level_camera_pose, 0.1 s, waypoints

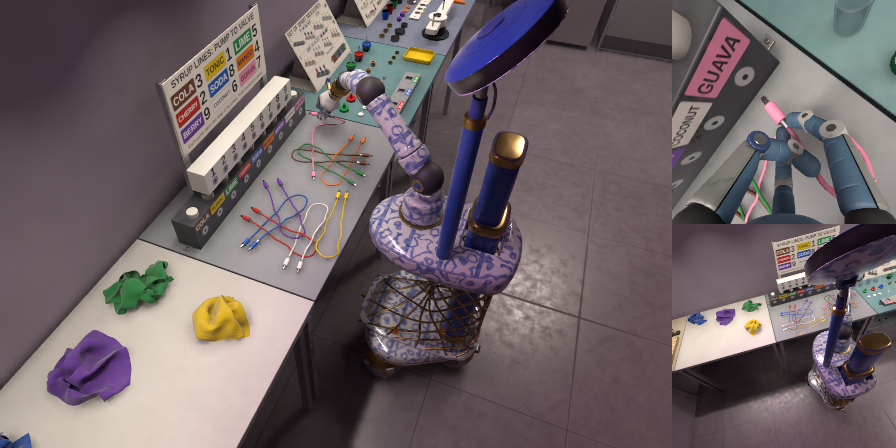R -89 1251 1774, -46 83 33, 83 53 -18, 17, tips 0 28 101, 10 5 146, -10 5 146. Base. Camera 2169, -1 74 67, 100 1 0
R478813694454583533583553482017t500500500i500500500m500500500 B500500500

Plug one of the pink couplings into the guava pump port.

R473814698456582536583553480003i492500497m509497495 B500500501
